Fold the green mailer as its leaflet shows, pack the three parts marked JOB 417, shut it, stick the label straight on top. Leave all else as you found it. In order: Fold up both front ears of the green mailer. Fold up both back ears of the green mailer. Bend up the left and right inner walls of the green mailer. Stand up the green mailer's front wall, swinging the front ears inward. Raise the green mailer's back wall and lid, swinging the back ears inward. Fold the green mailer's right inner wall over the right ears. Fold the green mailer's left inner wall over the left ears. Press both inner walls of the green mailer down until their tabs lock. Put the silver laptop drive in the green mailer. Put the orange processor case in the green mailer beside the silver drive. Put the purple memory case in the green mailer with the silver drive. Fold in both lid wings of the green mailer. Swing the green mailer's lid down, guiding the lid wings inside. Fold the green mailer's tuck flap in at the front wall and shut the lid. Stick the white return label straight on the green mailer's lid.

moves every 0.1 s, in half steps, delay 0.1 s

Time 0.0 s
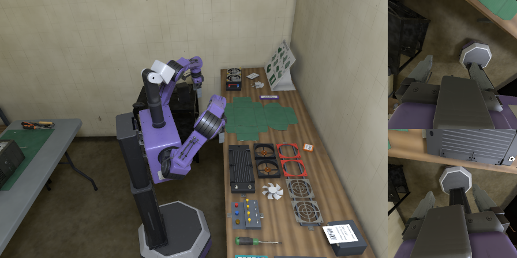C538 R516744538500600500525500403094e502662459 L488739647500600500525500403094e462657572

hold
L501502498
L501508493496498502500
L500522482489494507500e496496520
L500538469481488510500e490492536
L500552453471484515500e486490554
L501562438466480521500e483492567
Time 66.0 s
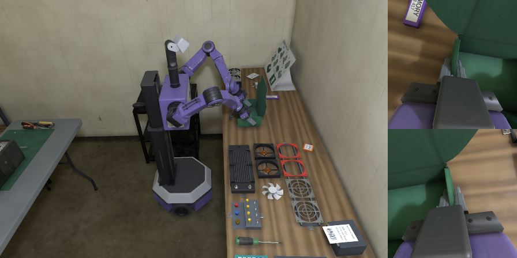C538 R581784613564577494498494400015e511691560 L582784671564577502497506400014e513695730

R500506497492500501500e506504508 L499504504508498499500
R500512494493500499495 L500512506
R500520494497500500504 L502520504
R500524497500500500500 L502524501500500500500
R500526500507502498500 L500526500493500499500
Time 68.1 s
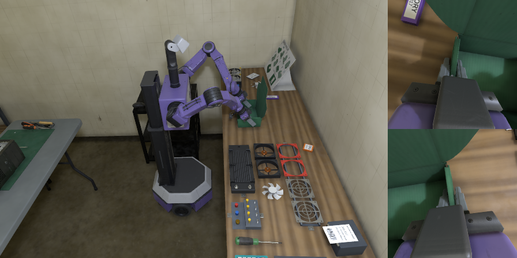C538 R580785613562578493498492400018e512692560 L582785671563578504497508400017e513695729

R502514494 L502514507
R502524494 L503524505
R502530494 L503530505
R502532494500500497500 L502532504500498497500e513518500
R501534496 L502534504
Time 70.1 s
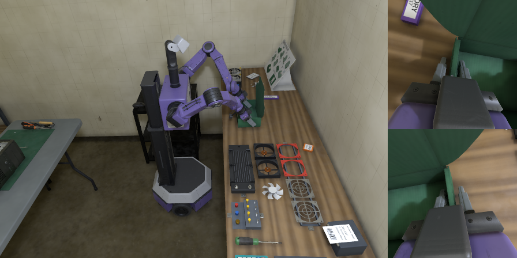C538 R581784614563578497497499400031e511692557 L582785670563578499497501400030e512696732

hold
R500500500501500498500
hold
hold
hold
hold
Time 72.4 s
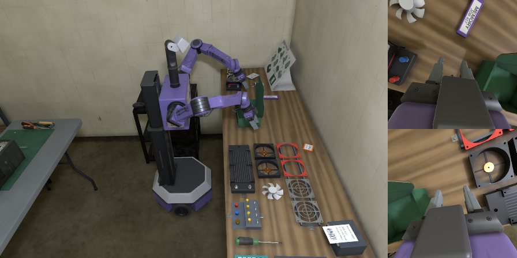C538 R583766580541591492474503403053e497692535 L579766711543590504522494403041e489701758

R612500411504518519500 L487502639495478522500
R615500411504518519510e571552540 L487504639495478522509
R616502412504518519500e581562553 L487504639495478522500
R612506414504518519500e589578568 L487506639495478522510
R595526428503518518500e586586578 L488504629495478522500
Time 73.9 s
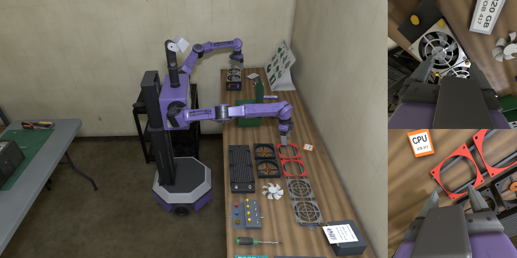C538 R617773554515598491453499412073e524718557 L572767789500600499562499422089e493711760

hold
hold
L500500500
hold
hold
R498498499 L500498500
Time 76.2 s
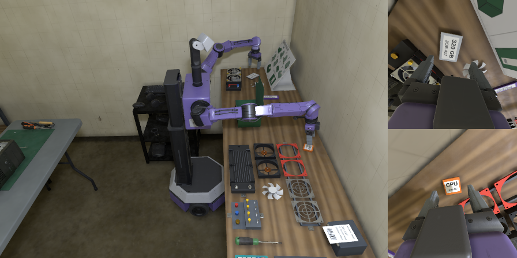C538 R651773552515598491453499412073e559718556 L608766788500600500562500422089e529711758

hold
hold
hold
hold
hold
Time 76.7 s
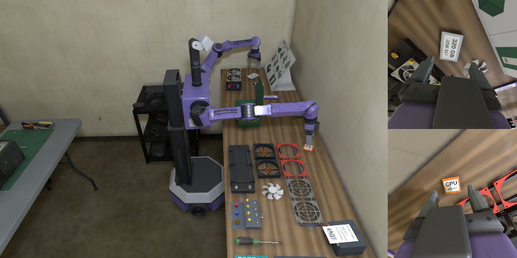C538 R651773552515598491453500412073e559718556 L608766788500600500562500422089e529711758

hold
R502522504 L499524504
R502538507 L498548509500498500500
R502538507500498500500 L497570513
R503522505 L500574513
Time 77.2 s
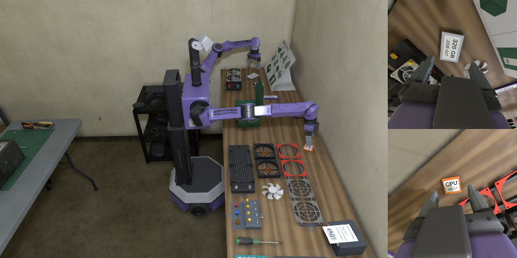C538 R651777552515598491453500412073e559720556 L608771789500600500562500422089e530713759

L499554510500498500500
hold
hold
hold
hold
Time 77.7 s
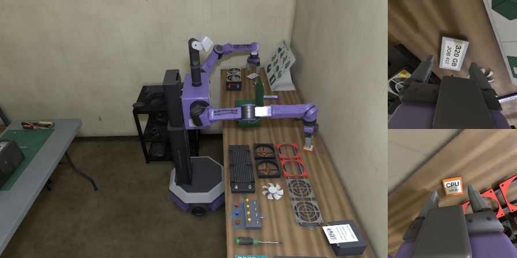C538 R652779553515598491454500411073e559720556 L608779790500600500563500423089e530715759

hold
R500520500 L500522500
R500542500 L500542500
R498562499 L500560500
R500564500 L500562500500502500500
R500550500 L500548500
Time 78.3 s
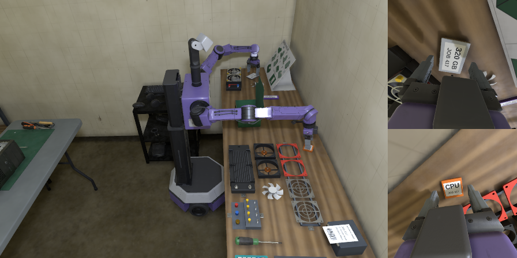C538 R652785553515598492454500411073e560723555 L608786790500600500563500423089e531717760

R500530500 L500530500
R500512500 L500514500
hold
hold
R500500500500500500477 L500500500500500500476
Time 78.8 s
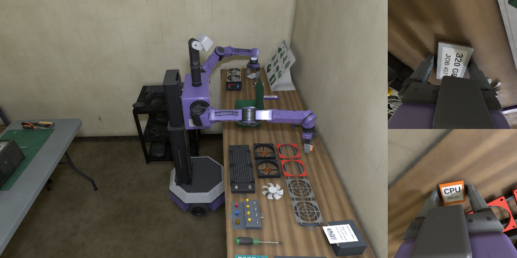C538 R652791553515598491454500411073e560725556 L608791790500600500563500422089e532718760

hold
hold
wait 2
R500498500501500498494 L498496499500500500493
R498490499 L498488499500500500504
R498454499500498500500 L500448500e490490502
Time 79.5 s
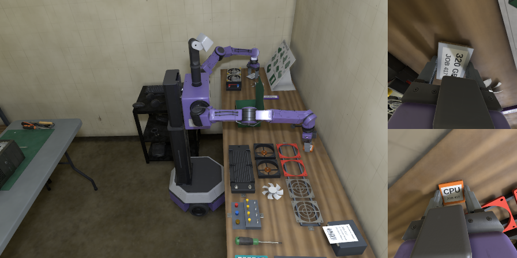C538 R652791553515598492454500411054e560724555 L608791790500600500563500422070e532718760

R498414499500496500500 L498402499501502498500
R497380500500494500500 L499368492501504498500
R487374502500492500500 L497362479500508500500
R462392507500486500500e464428459 L494390445502516501500
R435420515502480501500e441416427 L494426411500524503500
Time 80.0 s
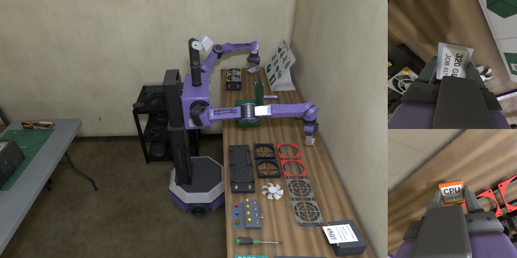C538 R651772553516598492457500410054e557714554 L608771789501600500560500420070e528711759

R405452522502476501500e421418402 L492460380500532500500
R385474528502472501500 L490480363499536502500
R373492532502472501500 L489494355499538502500e472492508
R369500533502470501500 L489500352499538502500
R369502533500470503500e411476422 L489502352497538500500
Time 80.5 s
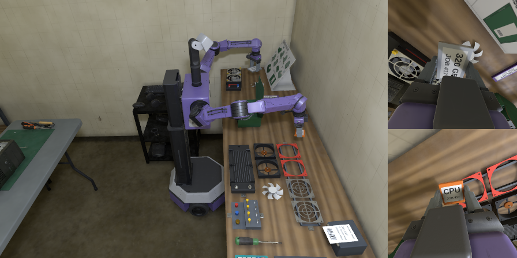C538 R631763558518598495474500404054e539700534 L606763764500600501541501409070e522707761

R369502533500470503500e415490428 L488500351498540499500
R369502533500470503500e418500433 L488500351498540499500
R372502533500472503500e421506441 L489500349500540500500
R403502525500478503500 L489500349499540502500
R443502515 L489502352499538502500
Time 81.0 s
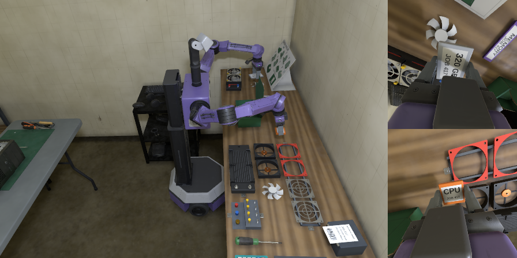C538 R604763565518598499494500400054e522699521 L604763734500600501514501401070e524703757

L492502389497528500500
L496502434497516500500
hold
hold
hold
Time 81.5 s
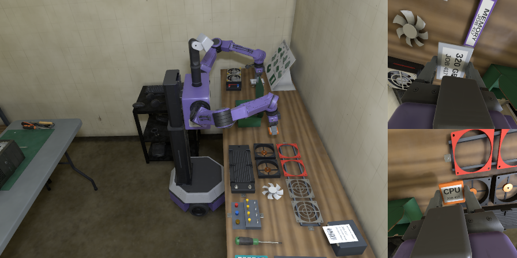C538 R600764566517599500498500400054e521699520 L602764716500600500498500400070e527699753

hold
B497500500
B488500500
B472500500
B457500500
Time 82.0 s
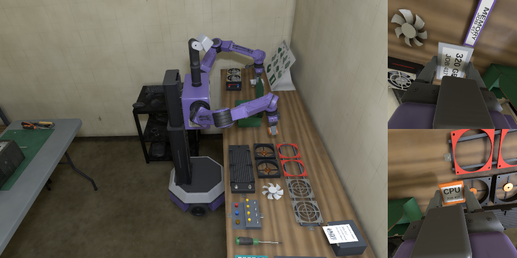C538 R598764566516599500498500400054e516699520 L600764716499600500498500400070e523699753

R490494499500500497500 B446500500
B442500500
B444500500
B453500500
B466500500
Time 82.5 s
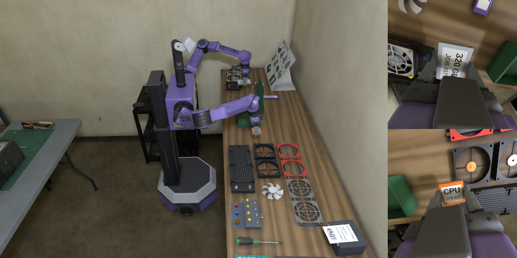C538 R569763567518598499498500400054e489699521 L572763717500600500498500400070e495699754

B482500500
hold
hold
hold
hold
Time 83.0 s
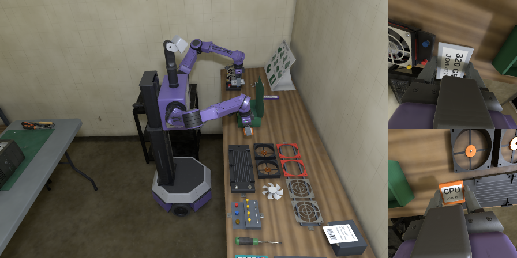C538 R563764568517599500498500400054e484699521 L566764718500600500498500400070e491699755

R494496500
hold
hold
L506502458
L510504414
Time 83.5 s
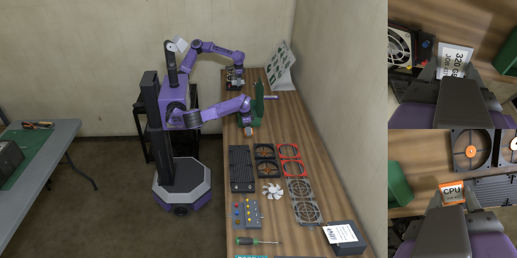C538 R563764568517599499498500400054e484699521 L566764717500600500498500400070e491699754

L514506378e554468436
L516508367e559472430
L517508365e559478424
L516508367e559480419
L514508365e555484413
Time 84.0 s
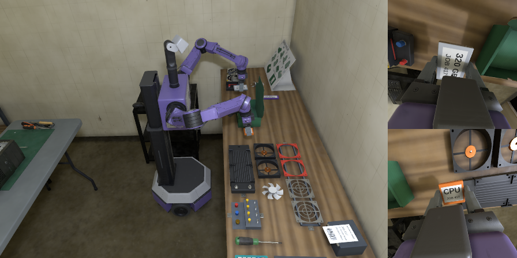C538 R563764567517599499498500400054e484699521 L569765693500600501498501400070e503693739

L514508365e555488410
L516508364e552494405
L516508367e549500402
L516508367e544506398
L515506374e539510402
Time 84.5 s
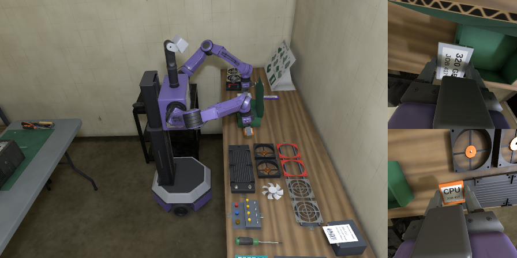C538 R563764568517599499498500400054e484699521 L572767666500600501498501400070e514691719

L509504408
L504502449
L501500483
hold
hold
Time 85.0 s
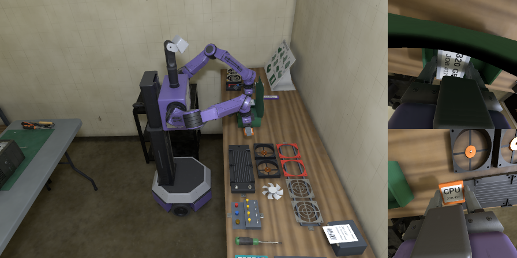C538 R563764568517599500498500400054e484699521 L574768652500600500498500400070e517693710

hold
L500538500
L499578502
L496614502e528542498
L497616503
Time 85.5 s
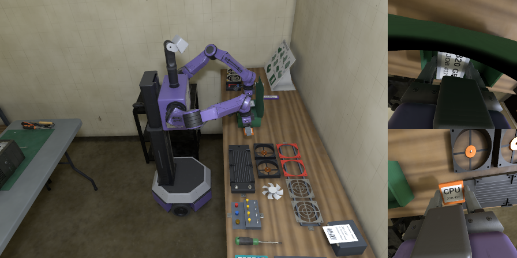C538 R563764568517598500498500400054e484699521 L574776652500600500498500400070e519696709

L496590502
L497556500500500500510
L497524500
hold
L500502500
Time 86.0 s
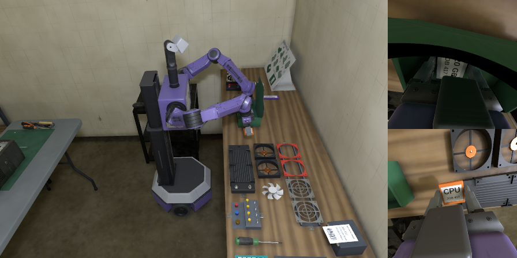C538 R563764568517598500498500400054e484699521 L573790652500600500498500400080e522701709

hold
hold
hold
R506502539 L500452500
R511504580 L499406502e476462513
R516506614 L498368512e464448524
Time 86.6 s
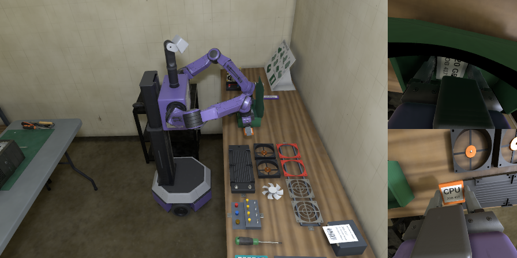C538 R563764570517599500498500400054e487697524 L573787652500600500498500400080e521698709

R516506624 L493370533498502499500e459450536
R515506625 L484400568500502497500e453456562
R516508624 L477438601501502496500e448470589
R517508625 L471472627501502496500
R517508625e556490589 L472490641500502494500
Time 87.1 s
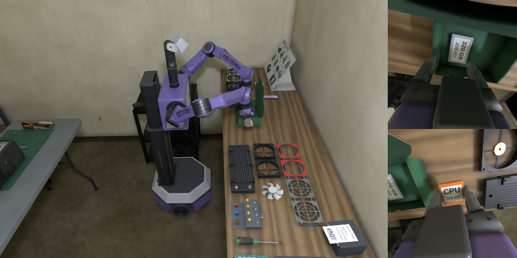C538 R567765595517599499498499400054e500691541 L571766663502600500498500400080e511690723

R519506626e551496591 L479500645500504494500
R517506625e549502594 L495502642500504494495
R516506624e543506597 L528502631501504496500
R517508616 L561502620501502496496
R511506586 L593502607501502496500
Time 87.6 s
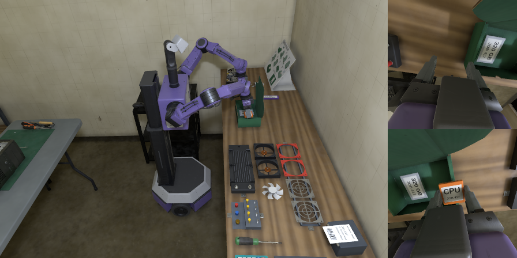C538 R571767621517599499498499400054e510691561 L570765691507600499495499400070e501694742

L612504590501502493497
L625502559501504493500e560536467
R500498500 L636500529502504491496e579540441
L643500498e589548413
L643504483501502493497
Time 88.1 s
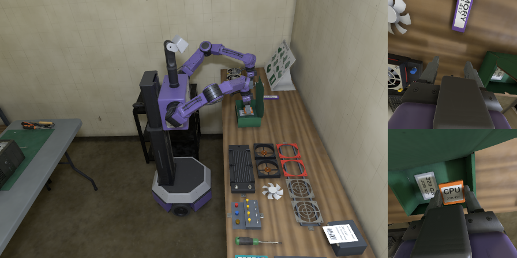C538 R572768629517598499498500400054e511692566 L594765706510599499493499400063e513701735

L624508474501502493500
L600510475501502493500
L582510478501502493500
L571516481501502493500
L555552484499504492500
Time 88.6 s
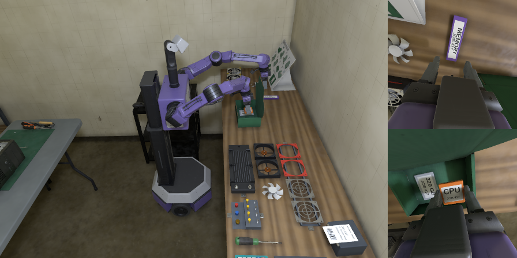C538 R572768629517598499498500400054e511692566 L617766702513599499492500400060e528715713

L542588488
L525582492500502494500
hold
hold
L500502497
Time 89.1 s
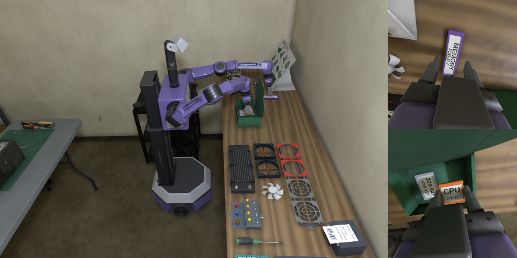C538 R572768629517599499498500400054e511692566 L624779700517599498490500400060e531725706

hold
hold
hold
R500540500
R500580497e521530502
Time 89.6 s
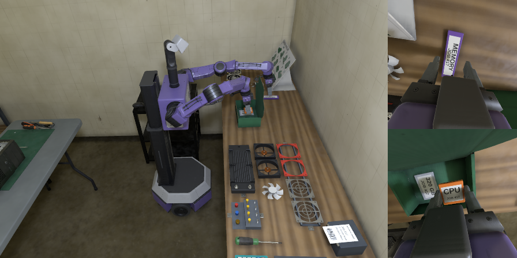C538 R572768629517599499498500400054e512692566 L624779700517599498490500400060e531725706

R500614497e530542505
R501618496e532546506
R500590497
R498556499501500498511
R499524502
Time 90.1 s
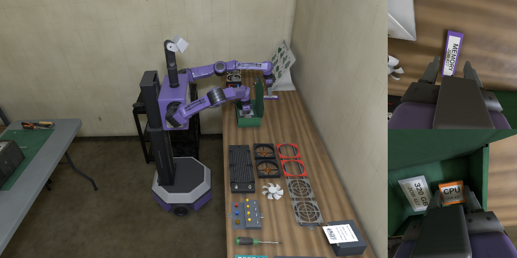C538 R572788628517599499498500400055e517699567 L624779700517599498490500400060e531725706

hold
hold
hold
hold
R501454498 L500520500
